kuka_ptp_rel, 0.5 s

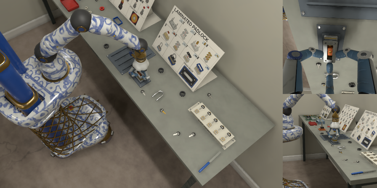R joints 58 39 12 97 -15 45 4, 366 -383 43, -4 -4 -100, 73 -68 0, 33, tips 0 -26 133, 21 12 132, -20 11 132. Torso joints 541. Base. Camera -271 -900 1285, 38 31 -87, 62 -78 0

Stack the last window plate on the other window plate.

PTP_REL {A1 -0.09, A2 0.19, A3 -0.16, A4 0.56, A5 -0.11, A6 -0.77, A7 0.17}
GRIP(18.1)
